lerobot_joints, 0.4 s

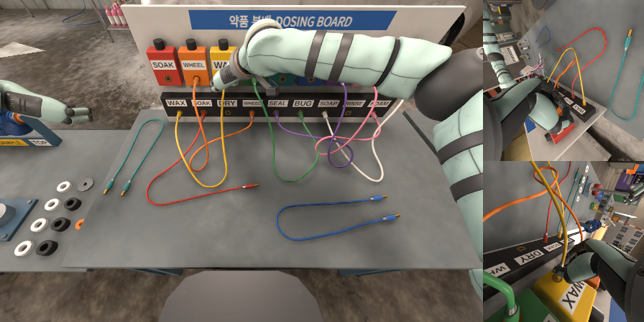R joints 103 39 -80 84 88 -45 -39, 634 45 1043, 82 1 -57, -21 94 -27, 4, tips 17 37 103, 15 55 93, 3 52 106. L joints 16 80 18 116 128 -80 -72, 472 349 1076, 81 1 -59, 19 94 27, 0, tips 15 -31 91, 15 -47 92, 5 -37 63. Torso joints 216. Base. Head 0 45. Camera 153 2 1329, 59 0 -81, 0 -100 0
{"right_j1.pos": 102.6, "right_j2.pos": 39.0, "right_j3.pos": -79.6, "right_j4.pos": 83.7, "right_j5.pos": 88.3, "right_j6.pos": -45.2, "right_j7.pos": -39.2, "right_grip.pos": 6, "right_thumb_x.pos": 17.2, "right_thumb_y.pos": 36.5, "right_thumb_z.pos": 102.7, "right_index_x.pos": 15.2, "right_index_y.pos": 54.7, "right_index_z.pos": 92.9, "right_middle_x.pos": 3.1, "right_middle_y.pos": 52.4, "right_middle_z.pos": 106.3, "left_j1.pos": 16.3, "left_j2.pos": 80.2, "left_j3.pos": 18.5, "left_j4.pos": 115.9, "left_j5.pos": 128.2, "left_j6.pos": -80.4, "left_j7.pos": -72.5, "left_grip.pos": 0, "left_thumb_x.pos": 14.8, "left_thumb_y.pos": -31.0, "left_thumb_z.pos": 90.6, "left_index_x.pos": 15.4, "left_index_y.pos": -47.4, "left_index_z.pos": 91.9, "left_middle_x.pos": 5.3, "left_middle_y.pos": -36.6, "left_middle_z.pos": 62.9, "t1.pos": 215.7, "forward.pos": 0.0, "left.pos": 0.0, "turn_left.pos": 0.0, "pan.pos": 0.0, "tilt.pos": 45.0}

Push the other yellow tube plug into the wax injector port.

{"right_j1.pos": 101.5, "right_j2.pos": 37.7, "right_j3.pos": -79.0, "right_j4.pos": 78.9, "right_j5.pos": 91.2, "right_j6.pos": -44.6, "right_j7.pos": -44.7, "right_grip.pos": 0, "right_thumb_x.pos": 14.6, "right_thumb_y.pos": 63.8, "right_thumb_z.pos": 86.5, "right_index_x.pos": 15.4, "right_index_y.pos": 48.0, "right_index_z.pos": 91.4, "right_middle_x.pos": 3.2, "right_middle_y.pos": 43.1, "right_middle_z.pos": 102.5, "left_j1.pos": 17.4, "left_j2.pos": 80.3, "left_j3.pos": 17.0, "left_j4.pos": 115.4, "left_j5.pos": 128.0, "left_j6.pos": -80.2, "left_j7.pos": -72.6, "left_grip.pos": 0, "left_thumb_x.pos": 14.5, "left_thumb_y.pos": -30.5, "left_thumb_z.pos": 90.0, "left_index_x.pos": 14.8, "left_index_y.pos": -47.7, "left_index_z.pos": 91.7, "left_middle_x.pos": 4.4, "left_middle_y.pos": -36.7, "left_middle_z.pos": 62.5, "t1.pos": 215.5, "forward.pos": 0.1, "left.pos": 0.1, "turn_left.pos": 0.0, "pan.pos": 0.0, "tilt.pos": 45.0}
